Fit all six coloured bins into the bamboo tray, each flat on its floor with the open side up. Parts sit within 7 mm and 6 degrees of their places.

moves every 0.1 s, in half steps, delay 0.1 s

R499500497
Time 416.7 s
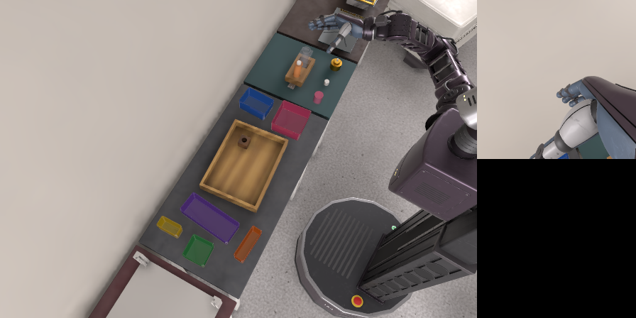C564 R560697437416540463457492590080t513490603i518589604m503590605r489590602l476588586e658724445

B500504500
B500514500
B500528500
B500542501
B500554501
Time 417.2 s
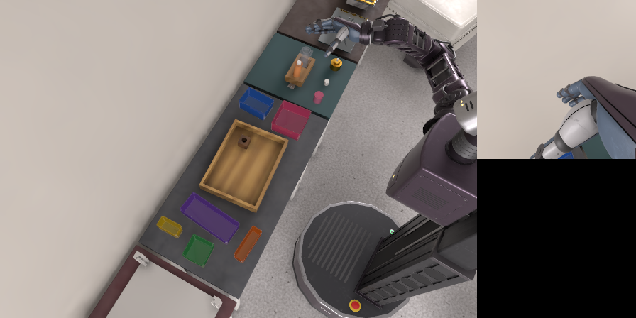C564 R554697429416539463457492590080t513490603i518589604m503590605r489590602l476588586e651725437

B500561501
B500564500
B500563501
B500560501
B500553501
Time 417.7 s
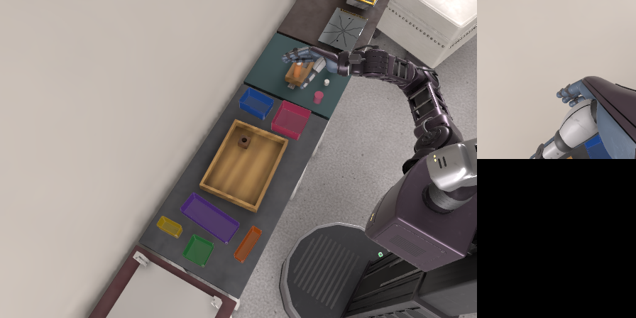C564 R535697402416540463456492590080t513490603i518589604m503590605r489590602l476588586e633725411

B500542500
B500529500
B500515500
hold
hold
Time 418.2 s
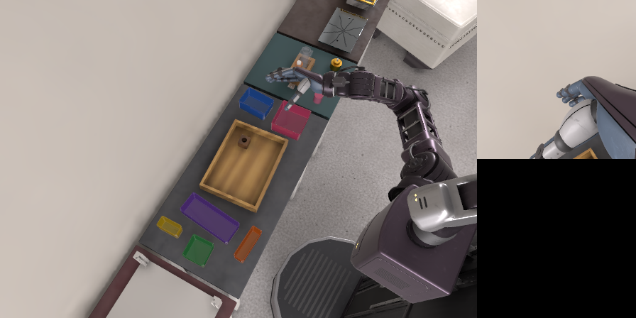C564 R528697390416540463456492590080t513490603i518589604m503590605r489590602l476588586e626725399

hold
hold
R496498494
hold
hold
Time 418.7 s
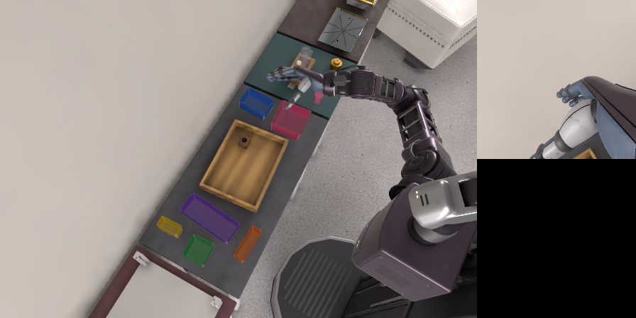C564 R528697391416540463456492590080t513490603i518589604m503590605r489590602l476588586e626725400

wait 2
Ri501500500r500489501l500497502
Rm501500500r500467495l501480506
Ri502500500m502500500r501448474l505453495
Rr502456458l506448471
Rr502477459l504466461
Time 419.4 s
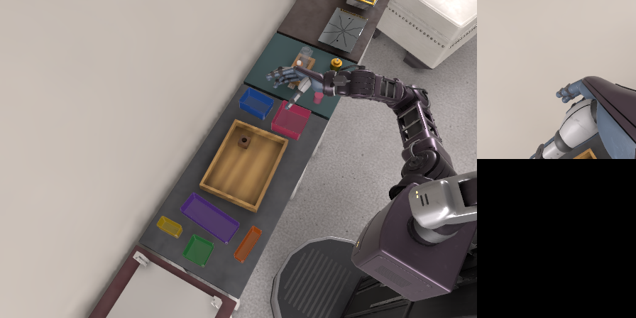C564 R528697391416540463456492590080t513490603i519589604m505590605r490546589l479554589e626724400

Rr500495476l501491470
Rr500500492l500500488
Rt500502501i500498501m500498500r500500497l501501495
R494502493502496496500t500512501i500485501m500488500
R488506488503492493500i500486501
